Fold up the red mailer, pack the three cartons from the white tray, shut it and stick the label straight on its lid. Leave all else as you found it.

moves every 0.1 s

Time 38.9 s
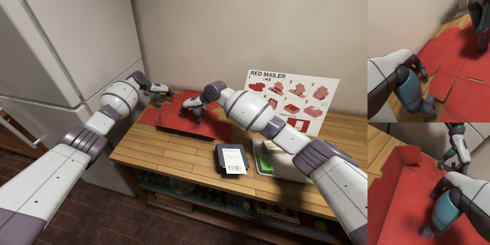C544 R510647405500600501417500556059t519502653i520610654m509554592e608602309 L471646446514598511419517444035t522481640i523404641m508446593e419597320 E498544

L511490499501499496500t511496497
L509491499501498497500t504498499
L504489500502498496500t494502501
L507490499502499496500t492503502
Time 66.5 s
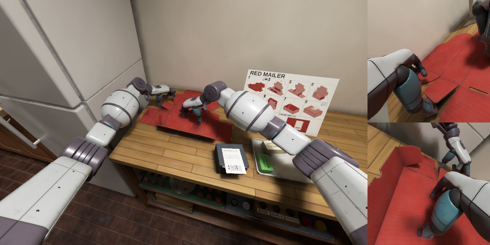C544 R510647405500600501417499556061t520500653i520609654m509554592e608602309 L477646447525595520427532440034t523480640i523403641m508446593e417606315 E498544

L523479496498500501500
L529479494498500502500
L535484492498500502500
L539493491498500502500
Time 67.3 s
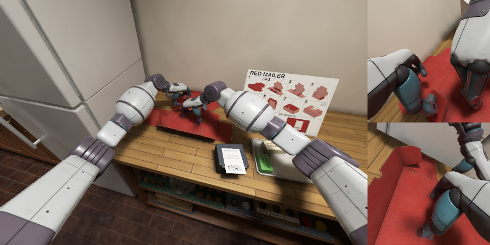C544 R510647405500600501417499556061t520500653i520609654m509554592e608602309 L502640440521596516426526438035t523480640i523403641m508446593e424608316 E498544

L489495506499500501500
L471483511498500502500t500500499i500501499
L456478511497497503500t500496494i501504494e476481505
L451484503496493503500t500497500i501503500m500500499
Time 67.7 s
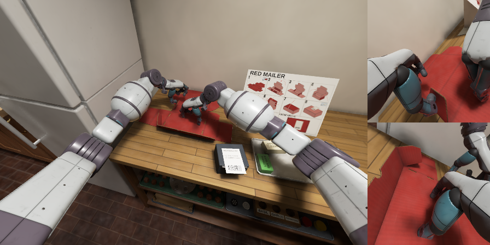C544 R510647405500600501417499556061t520500653i520609654m509554592e608602309 L493634442518597515426524437032t524479637i524406639m508446593e419603317 E498544

L448493493495488504500t500492499i501508499m500500497
L448498487494485504500t500501501i500499500m500500499
L449501484494483504500t500501498i499498499m500500501
L451503483494483504500t500498499i500501499m500499500
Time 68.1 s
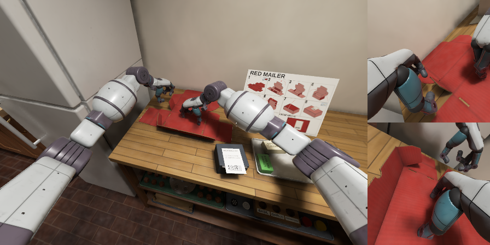C544 R510647405500600501417499556061t520500653i520609654m509554592e608602309 L472632436510599511439515423029t524476637i524407638m509446592e404604311 E498544

L459503485495482503500t501492498i501508498m500500496
L470505487495482502500t501491498i501509497
L480507489495482501500t500505499i499495500m500501500
L486508491496482501500t500506500i500496499m500500505
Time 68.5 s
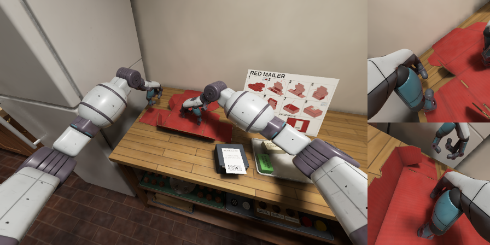C544 R510647405500600501417499556061t520500653i520609654m509554592e608602309 L458632430505600507460508409019t524470634i525413636m509446588e395607304 E498544

L489509492496481501500t500506499i500494499
L491510491496481501500
L492510491496481500500e498506494
L493509492496481500500
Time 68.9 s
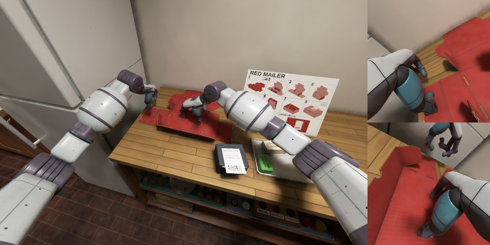C544 R510647405500600501417499556061t520500653i520609654m509554592e608602309 L454635425504600503485504401028t524476633i525408635m509446593e393610301 E498544

L493509492497481501500
L494510492496481501500
L493510492496482501500
L493509493496482500500
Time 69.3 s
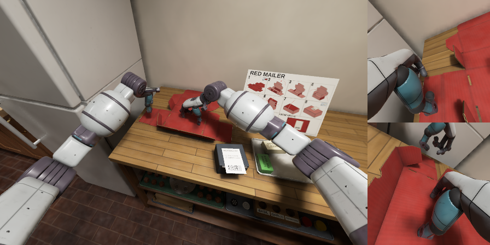C544 R510647405500600501417499556061t520500653i520609654m509554592e608602309 L451637421504600500512500401028t524476633i525408635m509446593e394613299 E498544

L493510492496481500500
L493510491496481501500
L493511492496481501500
L493514492496481501500
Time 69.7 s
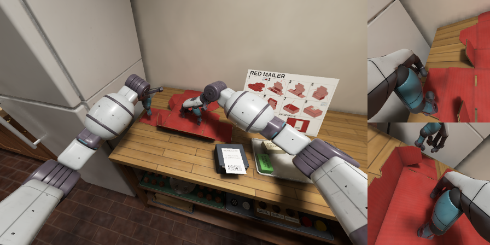C544 R510647405500600501417499556061t520500653i520609654m509554592e608602309 L448639417504600497534496406028t524476633i525408635m509446593e397616299 E498544

L495521494497485500500e507507498
L497529497498491501500e504507496
L499526500
hold
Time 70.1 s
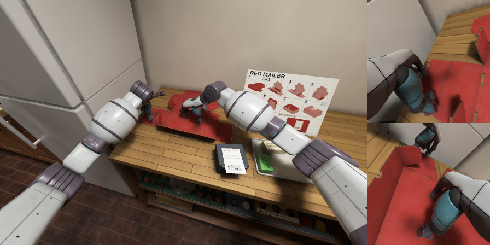C544 R510647405500600501417499556061t520500653i520609654m509554592e608602309 L446648414504600495551494414028t524476633i525408635m509446593e399619297 E498544

L500504503499500500500
hold
hold
L500504502
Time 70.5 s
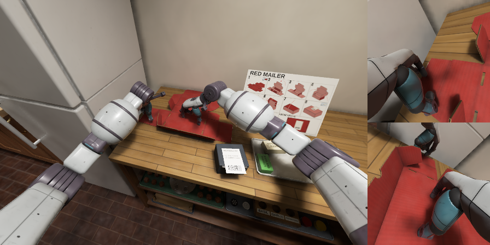C544 R510647405500600501417499556061t520500653i520609654m509554592e608602309 L446649414504600495551493414028t524476633i525408635m509446593e399619297 E498544

L500508502
L500512502
L500511503
L500507503
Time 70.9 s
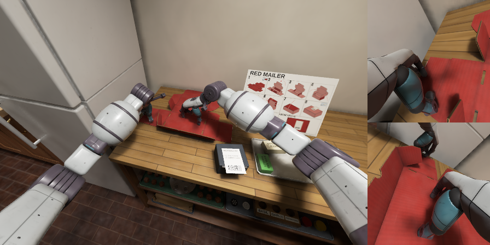C544 R510647405500600501417499556061t520500653i520609654m509554592e608602309 L446651414504600495551493414028t524476633i525408635m509446593e399619297 E498544

hold
Li499500501
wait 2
L496502503i499499501
L492499505
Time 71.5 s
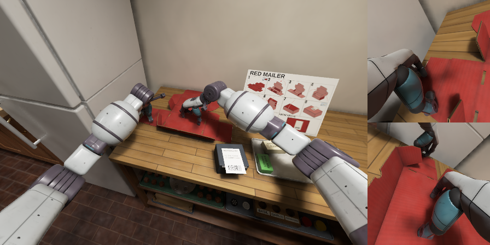C544 R510647405500600501417499556061t520500653i520609654m509554592e608602310 L445650414504600495551493414028t524476633i524408635m509446593e399619297 E498544

L485499507
L483500509499500500500
L484505508499499501500i500500499
L488507506
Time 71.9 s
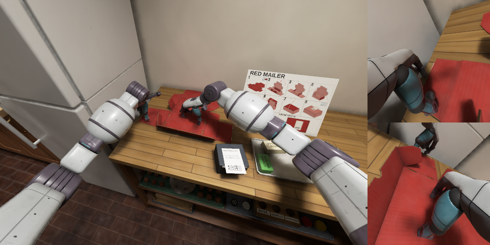C544 R510647405500600501417499556061t520500653i520609654m509554592e608602309 L440650416504600494551493414028t524476633i524408635m509446593e398618297 E498544

L493508504
hold
hold
hold
L503502502
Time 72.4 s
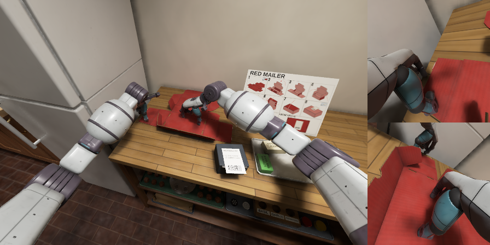C544 R510647405500600501417499556061t520500653i520609654m509554592e608602309 L438651416503600494551493415028t524476633i524408635m509446593e397618297 E498544

L505502501
L507502500
L507503500
L507503501
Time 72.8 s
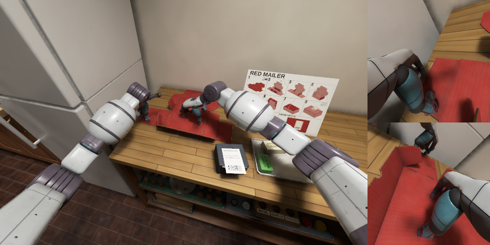C544 R510647405500600501417499556061t520500653i520609654m509554592e608602309 L441651415503600494552493415029t524476633i524406635m509446593e398618297 E498544

L507503501i500501500
L506503501
hold
Li501505500
Li501506499
Li501507499
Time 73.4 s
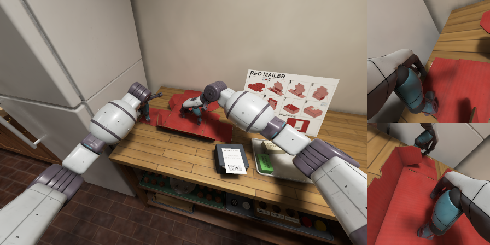C544 R510647405500600501417499556061t520500653i520609654m509554592e608602309 L442650415503600494552494415030t524476633i524404636m509446593e399619297 E498544

L505504502
L506504502i501508498
L507503502499502499500
L506500502499502498500i502509498
L507497502499502497500i502510498
L507494502498502496500i502511497
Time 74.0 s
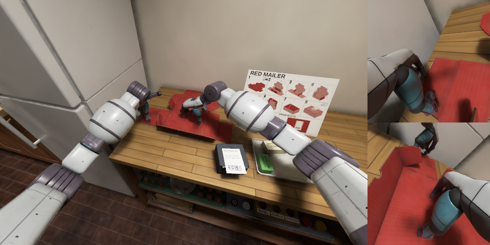C544 R510647405500600501417499557061t520500653i520608654m509554592e608602309 L442649415505600494552492415030t524476633i524404636m509446593e399619297 E498544

L509493501498502494500i502511497
L510492501498502493500i502512497
L511492500497502493500i502512496
L512491500497502493500i502513496
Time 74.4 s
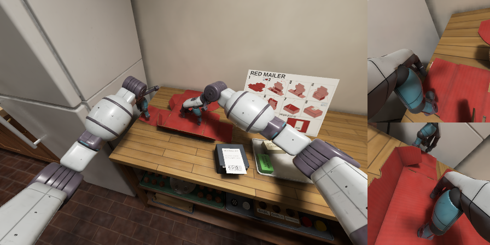C544 R510647405500600501418499557061t520499653i520608654m509554592e608602309 L443644415514599491552485416030t524476633i524404636m509446593e399618298 E498544

L513492500497502492500i503514496
L513493499497502492500
L513494499496503492500i502514497
L513496499496503492500
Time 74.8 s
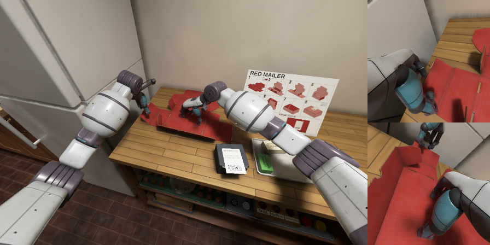C544 R510647405500600501417499556061t520500653i520609654m509554592e608602309 L446638414524597489549478416026t524476633i525412632m509446593e399617299 E498544

L511500499496502493500
L504501501i499496502
Li498490503
hold
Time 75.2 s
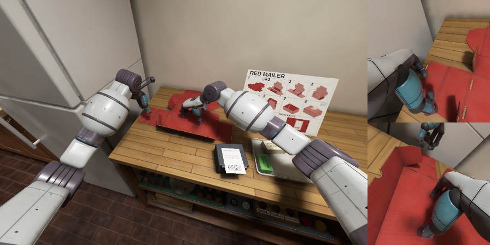C544 R510647405500600501417499556061t520501653i520609654m509554592e608602310 L448638413528595486547474416027t524476633i525411634m509446593e400617299 E498544

Li499495501
L498501503500500501500
L490497506501500503500
L481494509502500505500
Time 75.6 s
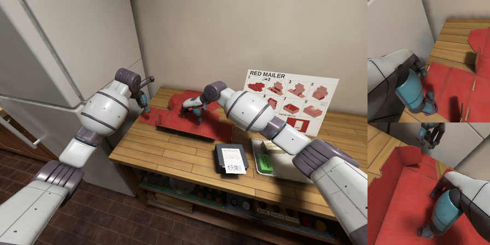C544 R510647405500600501417499556061t520500653i520609654m509554592e608602309 L445636414526596488548476415028t524476633i525408635m509446593e399617299 E498544

L480503509502500509500
L486515506503500513500
L492524505504500514500
L493526505504500513500
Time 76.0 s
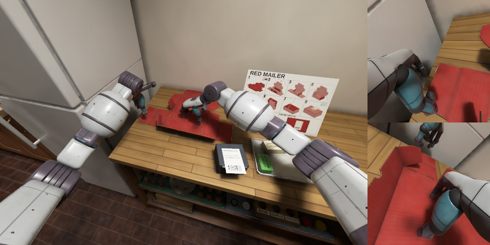C544 R510647405500600501417499556061t520500653i520609654m509554592e608602309 L439641416510599492551488415028t524476633i525408635m509446593e397616299 E498544

L495527504502500509500
L497526503501500505500
L499518502
hold
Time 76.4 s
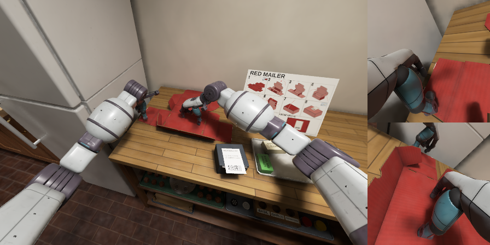C544 R510647405500600501417499556061t520500653i520609654m509554592e608602309 L438648416503600494551493414028t524476633i525408635m509446593e398618297 E498544

hold
hold
L500503503
hold
hold
L500503503
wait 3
L500505503
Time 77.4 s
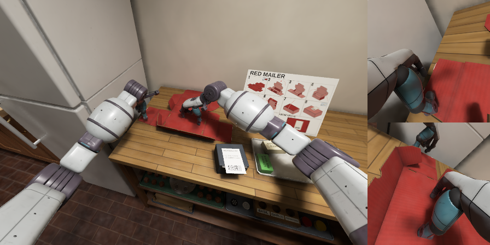C544 R510647405500600501417499556061t520500653i520609654m509554592e608602309 L438648417503600494551493414028t524476633i525408635m509446593e398618297 E498544

L501510502
L501512502
L501511502
L500507503
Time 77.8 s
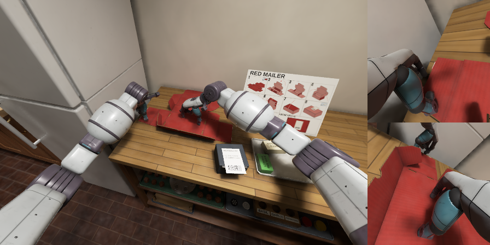C544 R510647405500600501417499556061t520500653i520609654m509554592e608602309 L438651417503600494551493414028t524476633i525408635m509446593e398619296 E498544

L500505502
hold
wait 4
L500504503
hold
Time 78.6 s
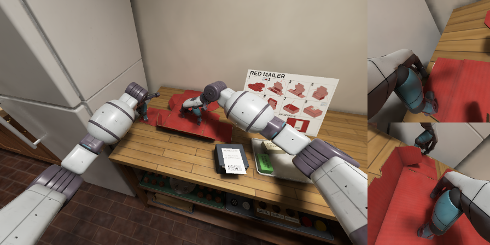C544 R510647405500600501417499556061t520500653i520609654m509554592e608602309 L438651416503600494551493414028t524476633i525408635m509446593e398619296 E498544

hold
L500504502
hold
Li500499501
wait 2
L503505502
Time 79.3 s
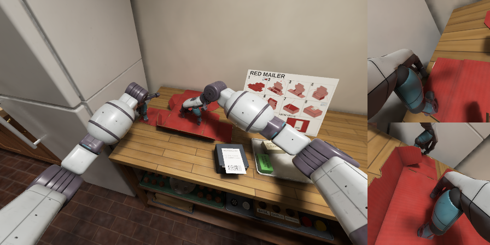C544 R510647405500600501417499556061t520500653i520609654m509554592e608602310 L438651416503600494551493414028t524476633i525408635m509446593e398619296 E498544

L507505501
L510505499
L511505499
Li500500501
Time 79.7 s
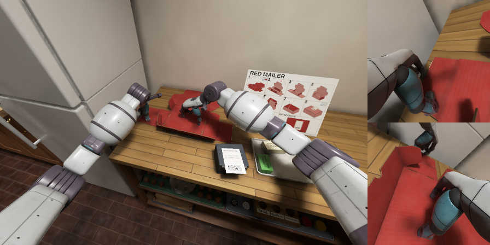C544 R510647405500600501417499556061t520500653i520609654m509554592e608602310 L441651416503600495552494415029t524476633i524406635m509446593e399620296 E498544

hold
Li500502501
Li500503500
hold
L503506502
L505506501i500503500
L506506501
Li501504500
